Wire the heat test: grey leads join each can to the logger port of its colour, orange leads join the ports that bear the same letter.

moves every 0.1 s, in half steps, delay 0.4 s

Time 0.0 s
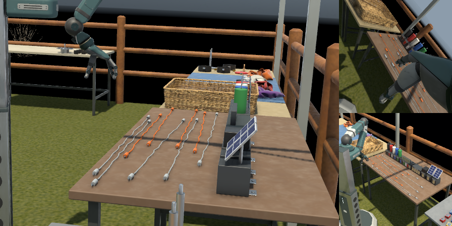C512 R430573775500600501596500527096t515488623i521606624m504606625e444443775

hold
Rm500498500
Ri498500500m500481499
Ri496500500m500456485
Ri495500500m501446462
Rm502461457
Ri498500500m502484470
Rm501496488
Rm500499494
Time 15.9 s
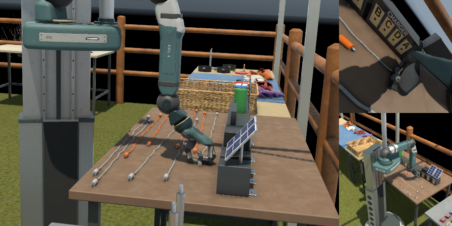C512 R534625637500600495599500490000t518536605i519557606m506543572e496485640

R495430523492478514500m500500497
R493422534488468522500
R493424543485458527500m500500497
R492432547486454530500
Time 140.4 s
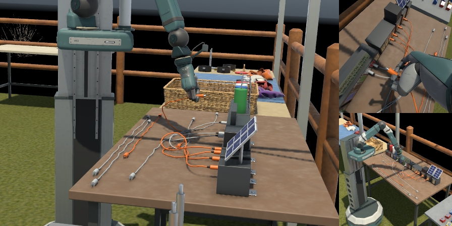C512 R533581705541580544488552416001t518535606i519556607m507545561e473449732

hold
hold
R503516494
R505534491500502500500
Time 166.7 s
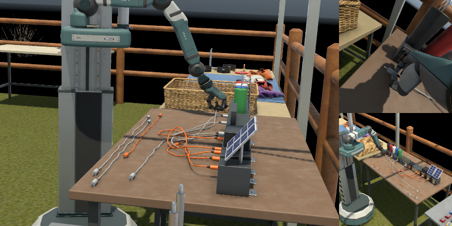C512 R564618831498597525596509474000t518536605i519557607m506543567e492490819

R485482481520552519500m500501499
R482484484519552521500
R481484482518552519500
R481486479515554519500
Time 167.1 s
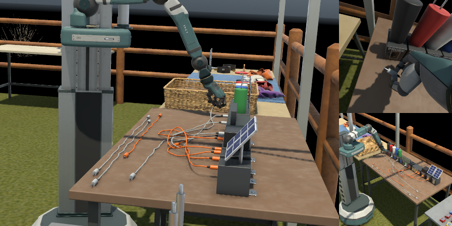C512 R561612828496590544577531444000t517535606i519557608m506543563e491483817

R479486478515554519500
R479488478512554519500
R478490477511552518500
R481496474509548517500
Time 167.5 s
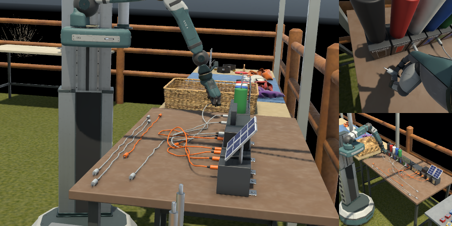C512 R558608825504582557545550425000t517535606i519557608m506544563e490479815

R490514469505538513500
R504536466503524508500
R531550469502512504500
R551554474500506500500t502510494i502489493m500501500
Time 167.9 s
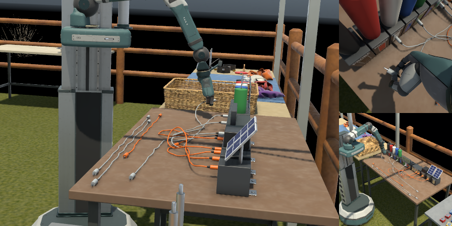C512 R554606820517578560505560420000t517535606i519557608m506544563e490475813

R546536483t502512494i502488493
R532514492t503514493i503486491
R520504496t503515492i503485490
R510502498t503516491i502484489
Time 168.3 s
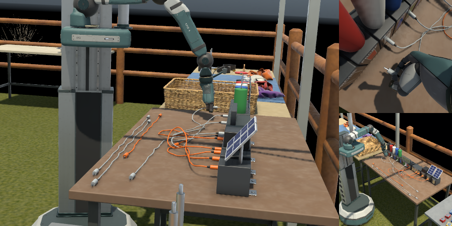C512 R558614813522578558489561422000t517535606i519557608m506544563e491483809

hold
hold
Ri503485490
hold
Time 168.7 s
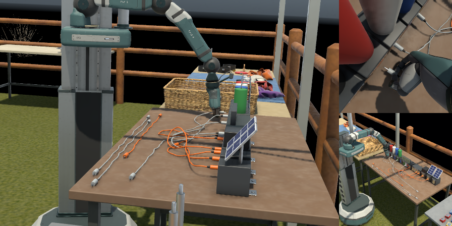C512 R564617812523578558488561422000t518535605i519556607m506545563e493494808

hold
R504500498501504501500
R508498500501508501500
R511498500
R513500498
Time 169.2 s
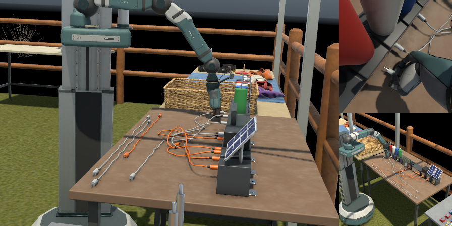C512 R565618811523578558489561422000t518535605i519556607m506545563e493494808

R514500497
R511500497
R507498498500500500500
Rt503518490i504483488
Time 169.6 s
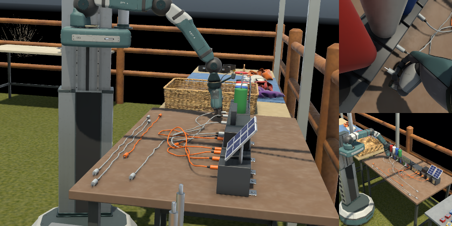C512 R567617811524578558485562423000t518535605i519556607m506545563e493495808

Rt504520488i505481486
Rt504521487i505480485
hold
R508498500
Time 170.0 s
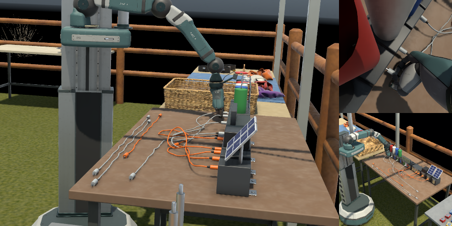C512 R568617811524578558485562423000t518536605i519556607m506545563e493498808

R513498501
R516496501
R517498499
R517496499500502497500
R520494499500504494500
R523494499500504494500
